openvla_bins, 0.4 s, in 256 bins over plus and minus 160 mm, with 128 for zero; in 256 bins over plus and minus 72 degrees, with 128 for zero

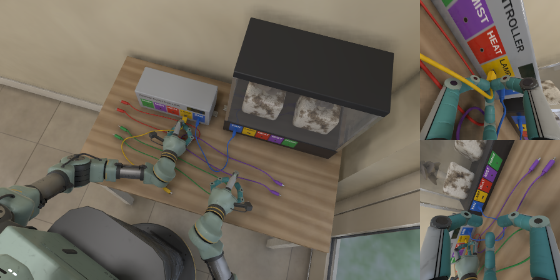R 81 132 998, 40 -55 73, -25 70 67, 29, tips 0 -23 133, 19 11 133, -19 11 133. L -106 -64 1165, 27 -78 56, 4 -58 -82, 2, tips 0 9 132, 6 -5 132, -8 -5 132. Base. Camera 1101, 4 -37 -93

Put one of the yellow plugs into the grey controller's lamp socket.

128 128 128 128 128 128 51 128 128 128 128 128 128 128 128 128 128 128 128 128 128 128 8 128 128 128 128 128 128 128 128 128 128 128 128
